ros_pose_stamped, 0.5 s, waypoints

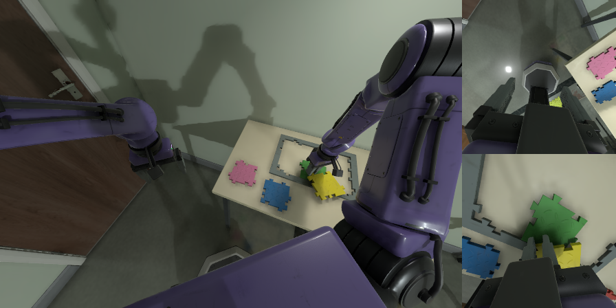R 350 -479 46, 1 0 -100, -5 -100 0, 17. L 414 90 227, 0 0 -100, 0 -100 0, 94. Base. Camera 121 -23 638, 58 -19 -79, -31 -95 0
right_pose: {position: {x: 0.3499, y: -0.4793, z: 0.0458}, orientation: {x: -1.000, y: 0.027, z: -0.005, w: 0.001}}
right_gripper: {position: 0.0168}
left_pose: {position: {x: 0.4144, y: 0.0901, z: 0.2268}, orientation: {x: 1.000, y: 0.000, z: 0.000, w: 0.000}}
left_gripper: {position: 0.0940}
base: {forward: 0.0000, left: 0.0000, turn_left: 0.000}

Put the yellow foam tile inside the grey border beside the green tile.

right_pose: {position: {x: 0.4562, y: -0.5101, z: 0.0448}, orientation: {x: -0.923, y: -0.384, z: -0.013, w: 0.006}}
right_gripper: {position: 0.0000}
left_pose: {position: {x: 0.4142, y: 0.0899, z: 0.2269}, orientation: {x: 1.000, y: 0.000, z: 0.000, w: 0.000}}
